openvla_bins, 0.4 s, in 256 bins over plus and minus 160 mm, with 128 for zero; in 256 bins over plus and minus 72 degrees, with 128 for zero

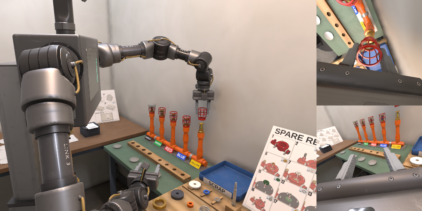R -38 255 930, 19 -25 95, 98 5 -18, 66. L 245 36 1248, 0 97 25, 100 1 -4, 49. Base. Camera 668, 1 -97 -25

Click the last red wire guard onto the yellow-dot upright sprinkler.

128 128 128 128 128 128 154 129 131 130 128 128 128 89 128 128 128
